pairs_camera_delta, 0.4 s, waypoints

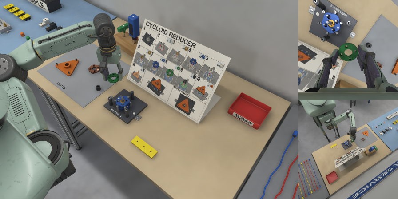R -157 -104 1017, 1 63 78, -98 -14 13, 52. Base. Camera 831, -2 -64 -77

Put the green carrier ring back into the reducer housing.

position x=+38 y=+68 z=-40 rotation rx=-0.5 ry=+0.2 rz=-0.1 grip=-9 | base forward=+0 left=+0 turn_left=+0.0
